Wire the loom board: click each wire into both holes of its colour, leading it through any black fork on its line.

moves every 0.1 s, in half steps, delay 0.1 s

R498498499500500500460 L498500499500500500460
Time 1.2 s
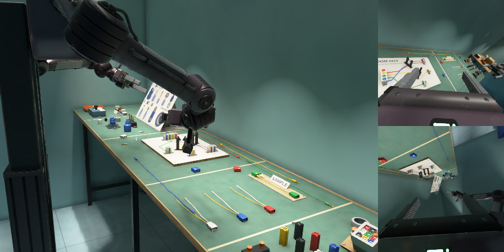C515 R496569507474532591404486477110e460502405 L452559626589535471488457410110e346530587

R500496500499504502460 L501498498499498502460
R504494500499510506460 L505494498497494503460e495496496
R512488499501522513500 L514492497493486506500e491494492
R520480498500534520460 L524488495490480509460e495500481
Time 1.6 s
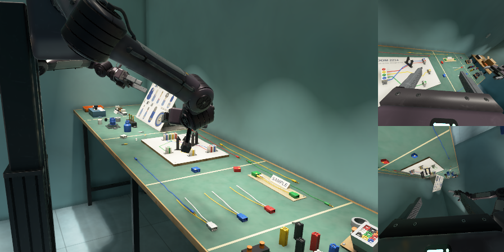C515 R498568507480531593403481486085e458500403 L454558626590536475494454411081e345529586

R527476499499542523460 L527486492489476510460
R529476498498546525460 L532484492486472511460
R530474496500546526468 L534484493485472513472
R532474497501548527500 L533484495485472513500
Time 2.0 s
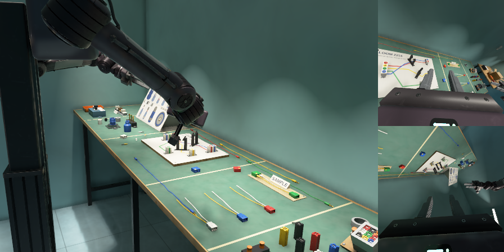C515 R504562506506531595409462518027e453493399 L461555624590543489516446417024e347532580

R531476498501548529500 L533484495486472511500
R529476498499546528500 L531486494486472511500
R528476495500546526500 L529484493485472513500
R529478493500548526500 L529484493485472513500
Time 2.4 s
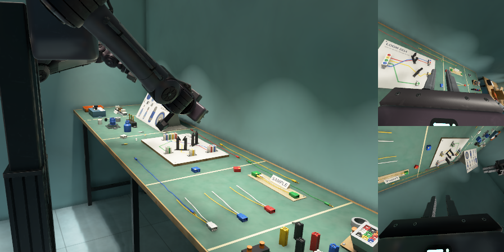C515 R512557505532535588431445547024e453484397 L469551623586551503538440430024e352536578

R527478492499548528500 L529484493488474512500
R527478492499546528500 L529486493488474512500
R527478492499548528500 L529486493485472513500
R527478492499548528500 L530486491485472515500
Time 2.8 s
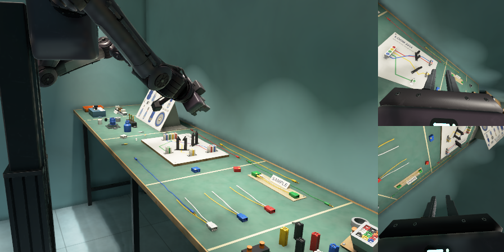C515 R518553503553545572466434567024e454478397 L476548621578560515558439446024e359540584

R526478492497548527500 L530486491485472513500e572524560
R524480491497548527500 L528486490485472513500e585518576
R519482491499540523500 L526486492487476510500e580494602
R514486493499528517500 L517488496490482507500e558474613
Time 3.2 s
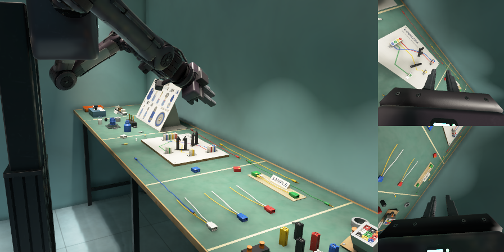C515 R524549501564558551504432573024e454482397 L483545619568569523572440465024e375543601

R509490495499522513500 L514490493493488506500e542450623
R506490496499522513500 L515488491491490505500e537412645
R504490495499520513500 L509494495491488505500e533384643
R507492494500518511500e515540515 L509496493493490506500e542386614
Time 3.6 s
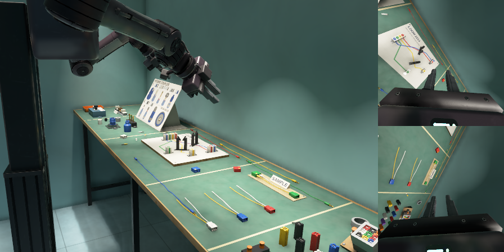C515 R526547500565565540522434571024e455491399 L487543617563573525577442475024e384525630

R507494494500516509500e521534518 L509496493493490506500e549398583
R507492494500516509500e523538521 L505496498493488506500e545406561
R504494495500516511500e526542525 L506496492493492506500e546418544
R502492495498516510500 L505494493494492504500e543422532
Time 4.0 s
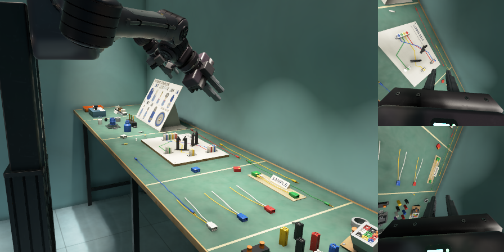C515 R528545500565569532536436568024e460498403 L489543616558577527581444484024e394504645

R502492495498516510500e534538532 L504494500496490505500e543428527
R504494495500516509500e538528534 L506494496493490506500e544438515
R506494496500516509500 L507494494494490504500e544442510
R504494495498516510500e543522541 L506494496496490505500e541444507
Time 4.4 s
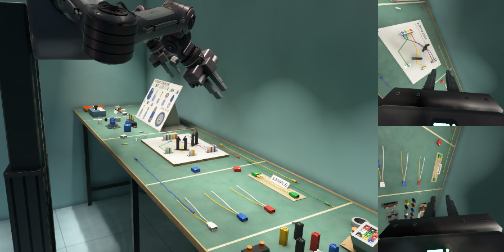C515 R530544499563574524548439562024e467504410 L491542616553580528584446493024e403490649

R503492497498516510500e550502539 L509494495496492505500e540448504
R503490497500516511500e552474527 L508494497496492505500e539450502
R503492497500516509500e551448522 L507492499496490505500e532454497
R503492497499516508500e550430515 L506492496496490505500e535462496
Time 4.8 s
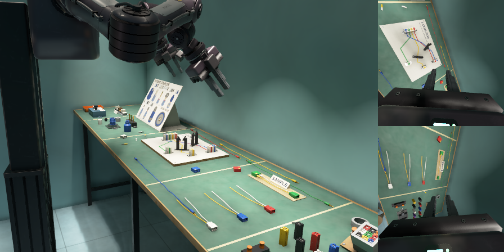C515 R531542499560579516560443556024e478499416 L493541616548583529586449501024e410478649

R502490495498516510500e547424516 L507492494496490505500e533468495
R503490493500516511500e537424516 L507492494496492505500e529470493
R504492495500516509500e530430517 L508494497496492505500e528474490
R504492495500516509500e527436523 L507494494496490505500e529474493
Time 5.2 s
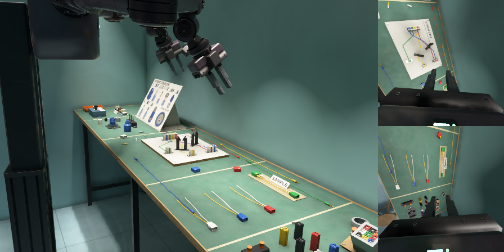C515 R532541498556582509569447549024e484486418 L495539615544585529588452508024e415473648

R504488495499520513500e529430533 L511492494493486506500e533472488
R510484493498530519500e531416544 L517488492490482509500e543462482
R510484491498532519500e526420546 L519488491490482509500e542458479
R508486492498526514500e516442538 L514490493493486506500e534470482
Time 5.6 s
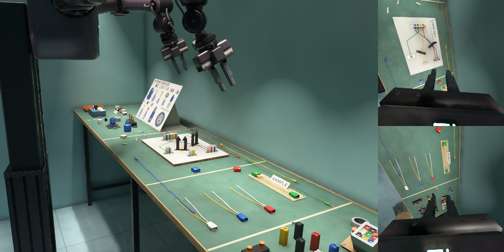C515 R534539496547588499583456535024e490470425 L498538614536589529588458521024e422466646

R502490495499516508500e508466526 L505492493496490505500e523484488
R499494497500506504500
hold
hold
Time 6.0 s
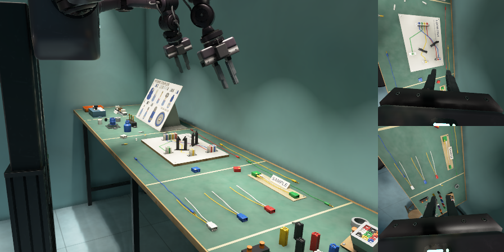C515 R536537496541591494588462527024e492461430 L500537613531591528588461527024e427462643

hold
L500500500
hold
R498502499 L498502499
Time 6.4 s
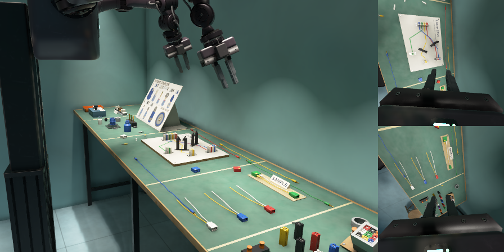C515 R536537496541591494588462527024e492462430 L500537613531591528588461527024e427462643

R496510498e502512505 L496510498e503514499
R496522498e502524505 L496522498e503526499
R496530500e502534505 L497532501e503534499
R497538501e505542504 L497538501e503542497
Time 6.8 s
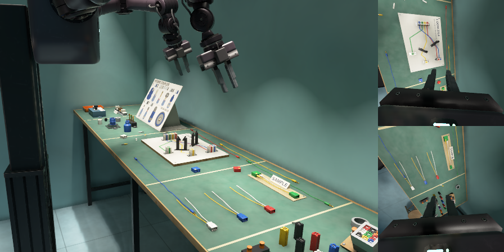C515 R535542496541591494588462527024e492466430 L500542613531591528588461527024e427466643

R498548499e505548504 L498548499e504548500
R498550499e505544504 L498550499e505544498
R498544499e503540503 L498544499e505540498
R498534499e503538503 L496534498e503538499
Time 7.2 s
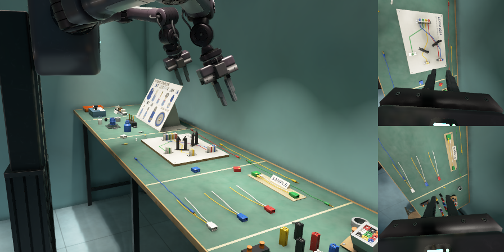C515 R536553496541591494588462527024e492476430 L500553613531591528588461527024e427476643

R496530498e503536503 L496530498e503536499
R496528498e503534503 L496528498e503532497
R498532499e502534505 L498530499e503534497
R498540499e502540505 L498540499e505540498
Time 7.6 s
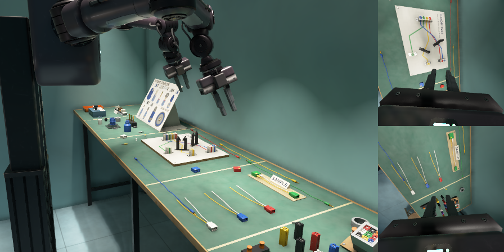C515 R535560496541591494588462527024e492483430 L500560613531591528588461527024e427484643

R498540499e503542503 L498542499e505542498
R498536499e503538503 L498536499e503538499
R498534499e503536503 L498532499e503536499
R496530500e502534505 L496530498e503534499
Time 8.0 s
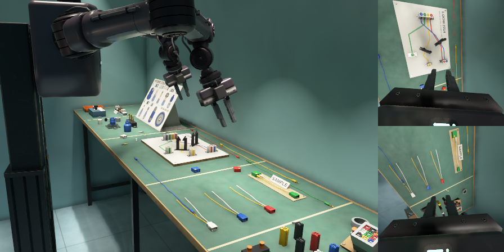C515 R536569496541591494588462527024e492492430 L500569613531591528588461527024e427492643

R496532500e502536505 L496534498e503536497
R498536499e503542503 L498538499e503540497
R498538499e503542503 L498538499e503542499
R498540499e503540503 L498538499e503542499
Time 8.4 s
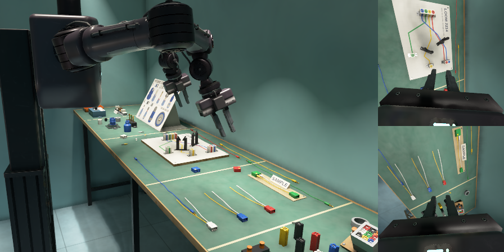C515 R535577496541591494588462527024e492501430 L500577613531591528588461527024e427501643

R496540498e503540503 L498538499e503540499
R496536498e503540503 L498536499e503538499
R498532499e503536503 L498532499e503536499
R498532499e502534505 L498532499e503536499
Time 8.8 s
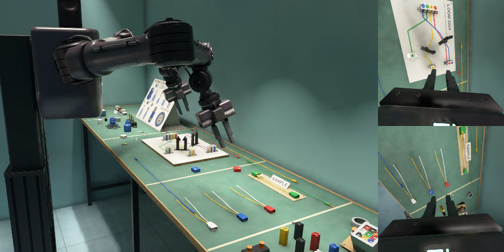C515 R535586496541591494588462527024e492509430 L500585613531591528588461527024e427509643

R498530499e502536505 L497530501e503536499
R498524499e501534503 L497524501e501532498
R498514499e501522503 L498514499e501520498
hold
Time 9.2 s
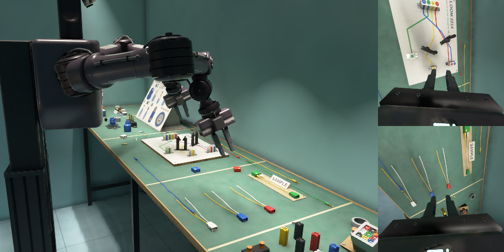C515 R535591496541591494588462527024e492515430 L500591613531591528588461527024e427515643

hold
L496500498
hold
hold
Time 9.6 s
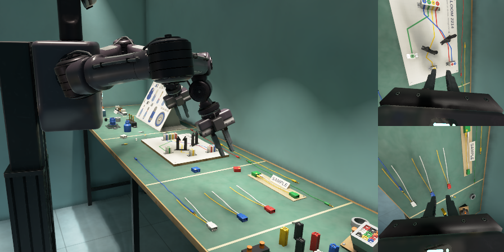C515 R535591496541591494588462527024e492516430 L500591613531591528588461527024e427516643

B501500501
B506499504
B515497510
B525496516
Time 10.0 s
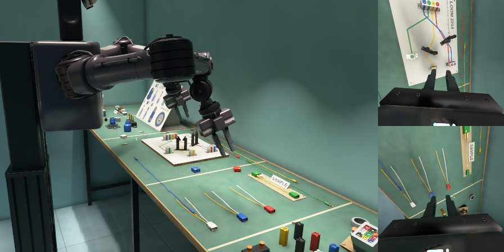C515 R538591498542591495588461528024e496516431 L500590615531590529588461528024e428516644

B533494521
B539493524
B543493527
B545493529
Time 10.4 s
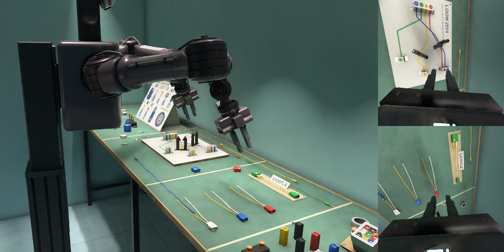C515 R557591511541591498586462535024e519516442 L511591625529591531585461535024e435516648

B545493529
B542494528
B538494525
B532495521
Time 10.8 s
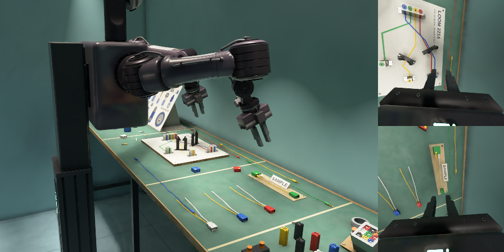C515 R575591528542591501582462542024e544516455 L520591637526591533582461542024e442516654

B525496516
B516497510
B506499504
hold
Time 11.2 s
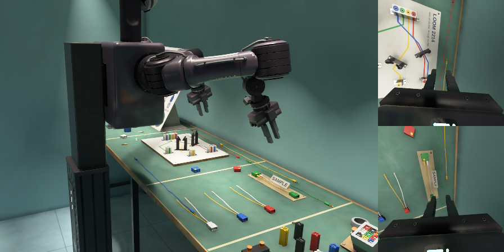C515 R583591535541591503581462545024e554515461 L524591642525591534581461545024e445516657

hold
hold
hold
hold
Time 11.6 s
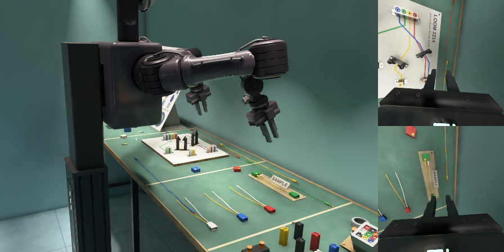C515 R582591535542591503581461544024e553516461 L523591642525591534581461544024e445516656

hold
hold
hold
R509510504493498500494e508490530 L509510504505502506494e533490489
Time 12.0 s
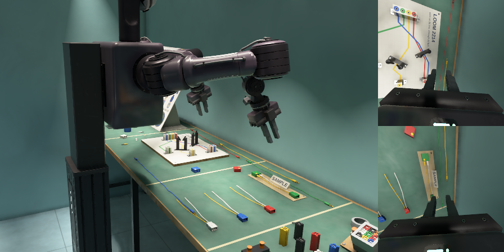C515 R582591535542591503581462545024e553516461 L523591642525591534581461544024e445516657

R526526511481496499500e514478564 L527526514511504515500e565478478
R550546523468494497500e518470613 L550546526519508526500e608464452
R568562529455492498500e512476656 L567560538526512536500e641472426
R572564527453492496500e502504663 L567564540529512538500e642508414
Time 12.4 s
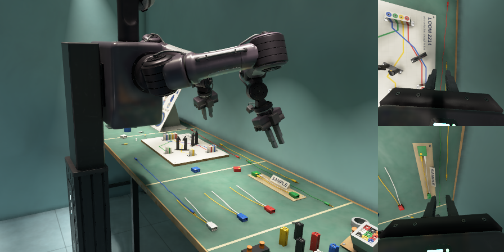C515 R592601539543589483578473556018e556510484 L533600648510589545589472535018e467510646

R564564524455492495500e494544650 L559566535529510535500e625542410
R550566519457490494500e484574636 L546566528526510533500e611568410
R537570514459492495500 L537570521524510532500e588590411
R527570510463492496500 L526570516522510528500
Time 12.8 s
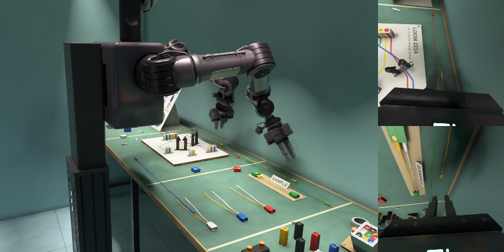C515 R605616544547578458574492566018e553523514 L545616655492578562597491524018e491523627

R519558508475494497500 L516558512517508522500
R509540504484496498500 L508540506511506513500
R501520498 L500520500
L497506498502500501500
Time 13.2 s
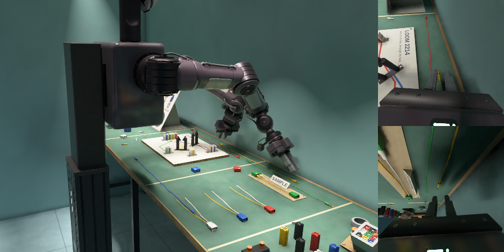C515 R609626545549571449572500569018e546536526 L549625657486571569598500520018e498535616

R496500495
hold
hold
hold
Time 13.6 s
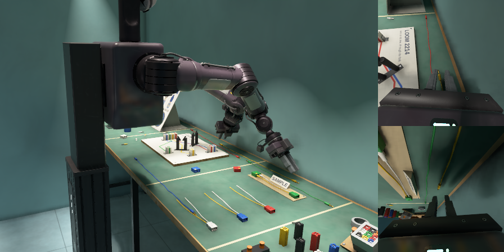C515 R609626545549571449572500569018e547536526 L549626657486571569598500520018e498536615

L496498499
hold
R495496497 L494496498
R493496495 L492496497
R495496497
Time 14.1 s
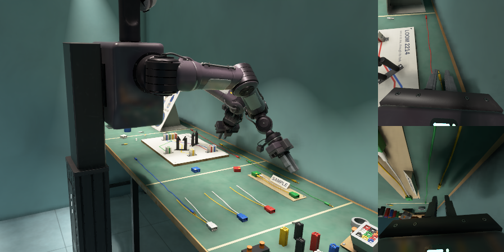C515 R608626545549571449572500569018e547536526 L548625657486571569598500520018e498535615

hold
hold
L496508499
L496520499
L497528500
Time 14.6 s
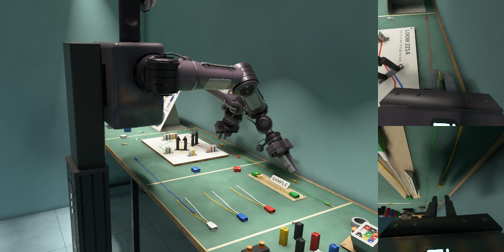C515 R608626545549571449572500569018e547535526 L548627657486571569598500520018e498537615

L497530500501502498500
L498526499
L496520499
L496516499
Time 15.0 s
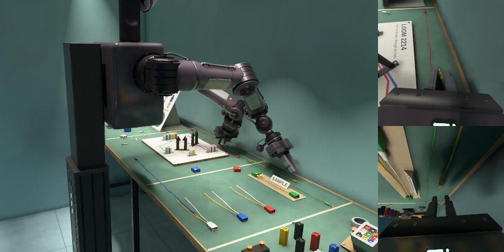C515 R608626545549571449572500569018e547535526 L548633657486571569598500519018e498542613

L496512499
R497498498
hold
hold
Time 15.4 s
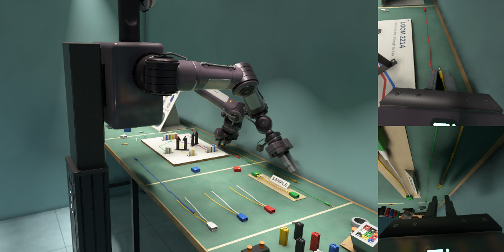C515 R608626545549571449572500569018e547535526 L548635657486570570598500519019e498543612

hold
L498506499
L500502497496498499482
hold
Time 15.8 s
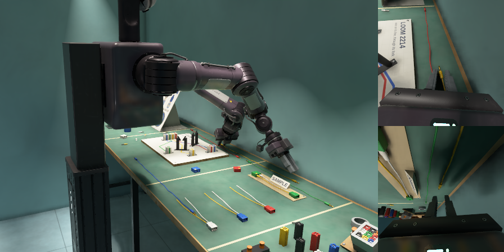C515 R608626545549571449572500569018e547536526 L548634657485571569598501520019e498543612

hold
hold
hold
hold
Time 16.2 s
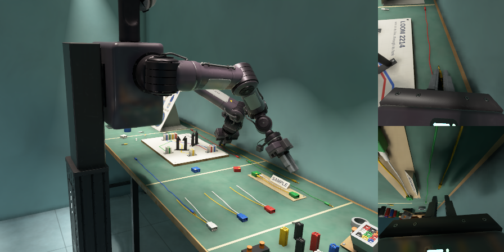C515 R608626545549571449572500569018e547535526 L549635657486571569598500520008e498543612

hold
hold
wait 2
L495496497497500498500
L496490495492498497500e494496515
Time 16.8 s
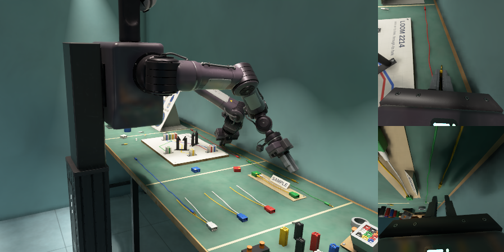C515 R608626545549571449572500569018e547535526 L549635657486571569598500520007e498542613

L500480493483492493500
L501476488473488486500
L503476482468486482500
L503482482466486483500
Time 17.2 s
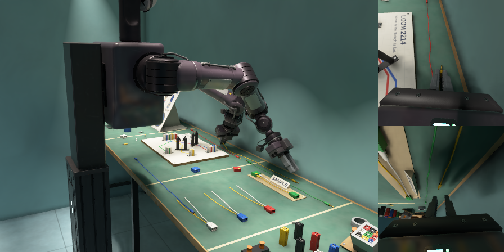C515 R608626545549571449572500569018e547535526 L549631655488582556596496527007e494536623

L503488485472490487500
L503492490483494490500
L500496493492496494500
hold
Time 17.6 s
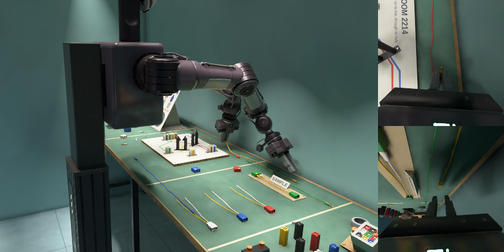C515 R608626545549571449572500569018e547535526 L550629652493591540594493534007e489533630

L497498498500500500500
L496498499
hold
hold
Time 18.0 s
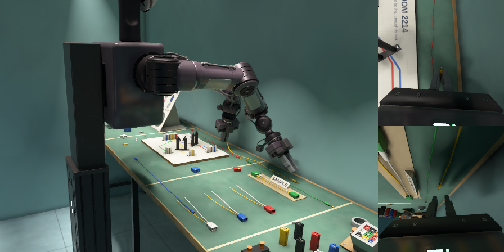C515 R608626545549571449572500569018e547535526 L550629652493592540594493534007e489533630

R499512494
R500526493
R502534494
R501534496
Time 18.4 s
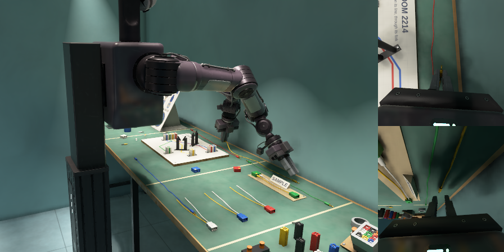C515 R609631544549571449572500569018e546539527 L550629652493592540594493534007e489533630

R498526496
R498516496
R498508496
hold
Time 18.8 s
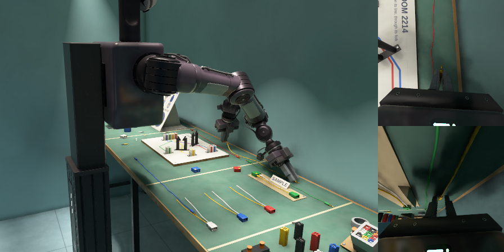C515 R609635544549571449572500569018e544543528 L550629652493592540594493534007e489533630

R497504498500500500500
R497504498500500500482
hold
hold
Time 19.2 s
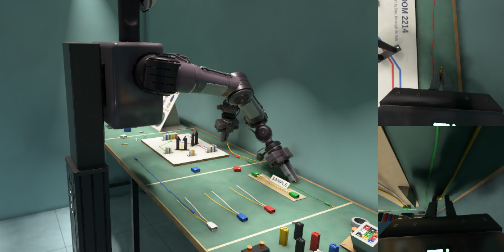C515 R609635544549570448572500569018e544544528 L550629652493592540594493534007e489533629

hold
hold
hold
hold
hold
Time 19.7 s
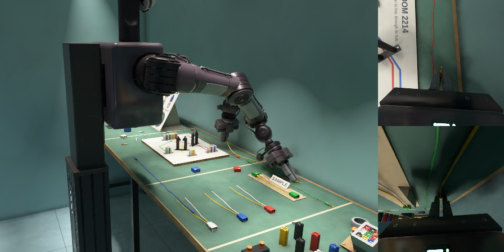C515 R609635544549570448572500569007e544544528 L550629652493592540594493534007e489533629

hold
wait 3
R498496496e502508494 L498496499
R498486496503502502500 L498492499
R495462494508504503500 L495478497
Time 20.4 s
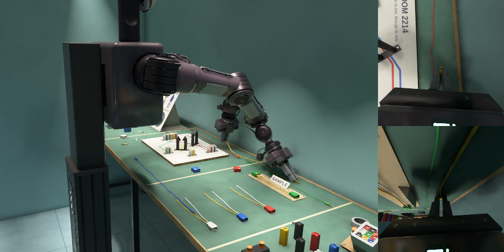C515 R609634544549571449572500569007e545543527 L550629652493592540594493534007e489532630

R489434495511504505500 L489460495
R483412490519508511500 L481436492
R475400487527512517500e536404422 L476418488e487438511
R470392486537514521500e525390413 L472402485e487406501
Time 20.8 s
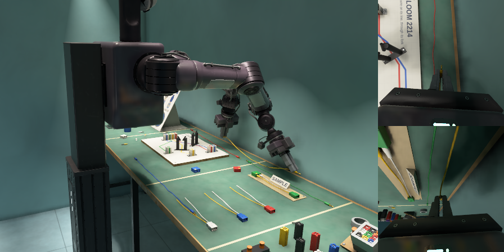C515 R607619543542579456575496566007e554525512 L548618651493592540594492534007e486523634

R463392486541516525500e510388407 L467394484e480394493
R459402485543516526500e497404404 L464400482494496498500e469400495
R456420486542516527500e494440398 L460418481485494494500e453422511
R451444490542518527500e497478394 L456444479474488489500e431458539
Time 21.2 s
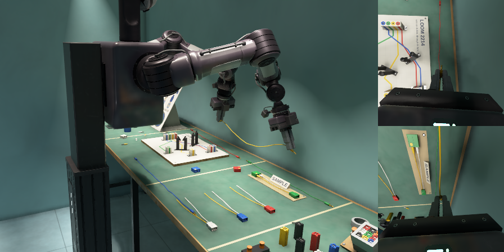C515 R599597540523595479583492555007e554504489 L541596647494593537593492536007e477501635

R447464492542518527500 L454466475463484483500e414488559
R447476492543516526500 L453478474455482480500
R445478491543516526500 L453480474455482478500
R443478491541516525500 L455480470455482478500
